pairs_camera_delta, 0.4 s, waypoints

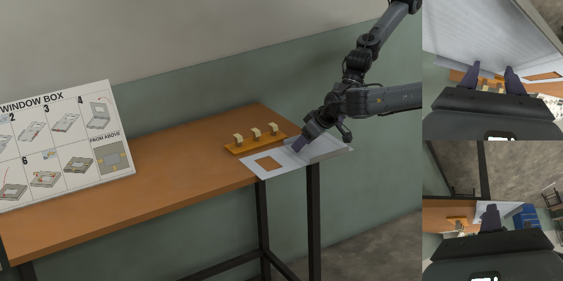R 409 -61 1958, -34 94 -8, 76 23 -61, 0. L 284 8 1901, -41 55 73, -64 40 -66, 55. Base. Camera 1709, -9 -89 -45

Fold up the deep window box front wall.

R: position x=+14 y=+12 z=+10 rotation rx=+0.7 ry=+5.7 rz=+3.1 | L: position x=+3 y=+7 z=+1 rotation rx=-0.5 ry=+0.1 rz=-0.6 | base forward=+0 left=+0 turn_left=+0.0
